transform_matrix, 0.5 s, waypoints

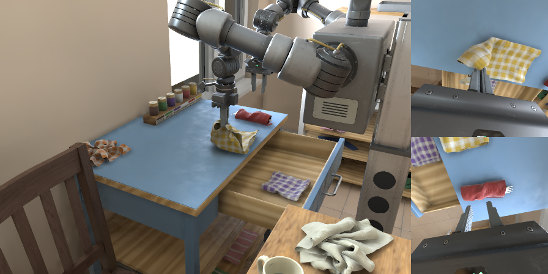R 433 -218 911, 0 0 -100, 100 0 0, 32. L 426 114 879, 0 0 -100, 0 -100 0, 2. Base. Camera -115 1179 1385, 46 -78 -43, -87 -50 -1
right matrix: -0.002 1.000 0.004 0.433 1.000 0.002 0.004 -0.218 0.004 0.004 -1.000 0.911; gripper: 0.032
left matrix: 1.000 0.003 0.005 0.426 0.003 -1.000 -0.001 0.114 0.005 0.001 -1.000 0.879; gripper: 0.002
base: 0.000 0.000 0.000

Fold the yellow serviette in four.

right matrix: -0.011 1.000 0.006 0.434 1.000 0.011 -0.004 -0.218 -0.004 0.006 -1.000 0.911
left matrix: 1.000 0.009 0.001 0.427 0.009 -0.999 -0.032 0.049 0.001 0.032 -0.999 0.885; gripper: 0.000
